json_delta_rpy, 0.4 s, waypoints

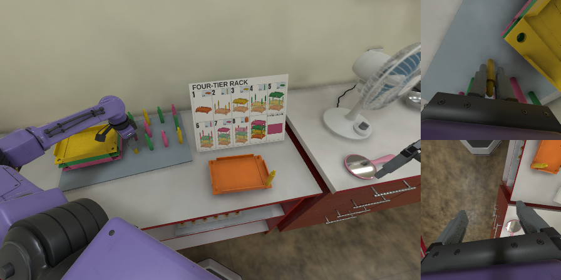R 400 -234 372, 0 0 -100, 56 83 0, 94. L 397 549 66, 0 0 -100, 31 95 0, 20. Base. Head 27 51. Camera 118 34 691, 56 28 -78, 45 -89 0

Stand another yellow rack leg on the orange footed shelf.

{"right": {"position": {"x": 0.2, "y": -0.2, "z": -0.1}}, "left": {"position": {"x": 0.0, "y": -0.1, "z": 6.0}, "grip": 0.00}}
